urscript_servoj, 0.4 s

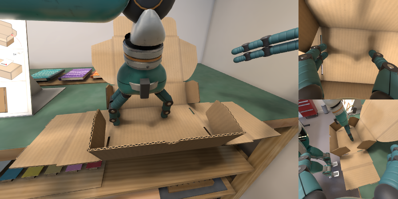R joints 18 42 23 115 -76 97 -133, 375 -258 1002, 17 85 -50, 97 -23 -6, 126, tips 0 -97 131, 12 99 131, -12 99 131. L joints 85 25 -75 101 -120 91 2, 430 -33 871, 28 2 -96, -1 -100 -3, 104, tips 0 61 146, 12 -60 147, -12 -60 147. Torso joints 474. Base. Head -9 30. Camera 196 -14 1051, 86 -14 -50, -16 -99 0
servoj([0.3169, 0.7399, 0.4055, 2.0016, -1.3291, 1.6948, -2.3239]) # right
rq_move(0) # right
set_thumb([0.000, -0.097, 0.131]) # right
set_index([0.012, 0.099, 0.131]) # right
set_middle([-0.012, 0.099, 0.131]) # right
servoj([1.4821, 0.4402, -1.3027, 1.7715, -2.0860, 1.5854, 0.0364]) # left
rq_move(44) # left
set_thumb([0.000, 0.061, 0.146]) # left
set_index([0.012, -0.060, 0.147]) # left
set_middle([-0.012, -0.060, 0.147]) # left
set_torso([0.474])
set_base([0.000, 0.000, 0.0000])
set_head([-0.1653, 0.5225])

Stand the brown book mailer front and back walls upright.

servoj([0.3121, 0.7126, 0.3744, 2.0397, -1.3720, 1.6597, -2.3126]) # right
set_thumb([0.000, -0.102, 0.126]) # right
set_index([0.012, 0.103, 0.128]) # right
set_middle([-0.012, 0.102, 0.129]) # right
servoj([1.4727, 0.4313, -1.3175, 1.7575, -2.0967, 1.5784, 0.0420]) # left
rq_move(74) # left
set_thumb([0.000, 0.060, 0.145]) # left
set_middle([-0.012, -0.051, 0.148]) # left
set_torso([0.473])
set_base([0.000, 0.000, -0.0001])
set_head([-0.1627, 0.5206])
